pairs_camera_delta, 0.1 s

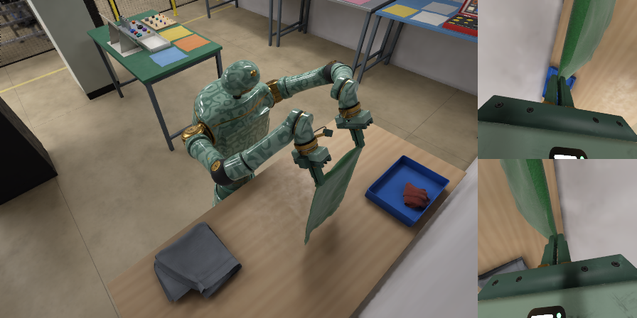R 259 71 854, 40 84 37, 55 10 -83, 4. L 434 -55 952, 41 83 37, -54 -11 84, 4. Base. Camera 1975, -6 -66 -75

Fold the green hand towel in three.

R: position x=+4 y=+18 z=+16 rotation rx=+0.0 ry=-0.1 rz=-0.2 grip=-1 | L: position x=+4 y=+18 z=+18 rotation rx=+0.4 ry=-0.3 rz=+0.2 grip=-4 | base forward=+0 left=+0 turn_left=+0.0
